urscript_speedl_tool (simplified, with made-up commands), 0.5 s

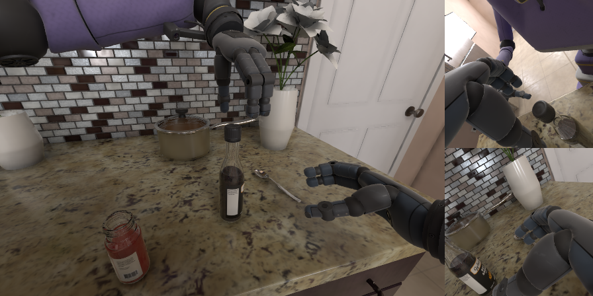R 139 175 213, -85 37 37, 40 2 92, 70, tips 17 -3 105, 26 83 107, 7 83 107. L 25 60 276, 10 99 -14, -47 17 87, 77, tips 17 6 105, 26 -87 107, 7 -87 107. Camera 275, 0 43 90, 100 0 0

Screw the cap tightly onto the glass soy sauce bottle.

right: speedl(in_tool([-0.056, -0.001, -0.253, -0.21, -0.54, 0.11]), a=5)
right: rq_move(39)
right: set_thumb([0.000, 0.000, 0.000])
right: set_index([0.000, 0.000, 0.000])
right: set_middle([0.000, 0.000, 0.000])
left: speedl(in_tool([-0.016, 0.046, 0.044, 0.53, -0.11, -1.30]), a=5)
left: rq_move(15)
left: set_thumb([0.000, 0.000, 0.000])
left: set_index([0.000, 0.000, 0.000])
left: set_middle([0.000, 0.000, 0.000])
